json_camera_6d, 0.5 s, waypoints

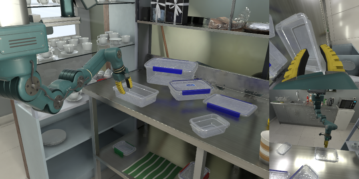R -47 1 1361, 26 77 58, -66 58 -48, 39. Base. Camera 612, 0 -92 -38
{"arm": {"position": [-0.047, 0.001, 1.361], "rotation": [0.709, 0.254, -0.658, -0.656, 0.580, -0.483], "gripper": 0.039}, "base": [0.000, 0.000, 0.000]}

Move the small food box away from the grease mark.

{"arm": {"position": [0.065, 0.039, 1.221], "rotation": [0.582, 0.169, -0.795, -0.705, 0.591, -0.391], "gripper": 0.038}, "base": [0.000, 0.000, 0.000]}
